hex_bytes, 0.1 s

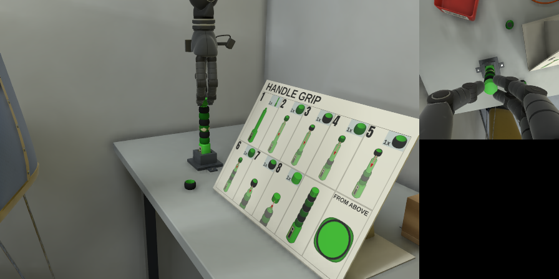R -16 229 1055, 0 100 0, 17 0 -99, 14, tips 0 -19 176, 15 16 178, -15 18 178. Camera 431, 0 32 95, 100 0 0

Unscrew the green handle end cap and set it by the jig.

7F78088077FC81B562FFF800800800800800800800800800
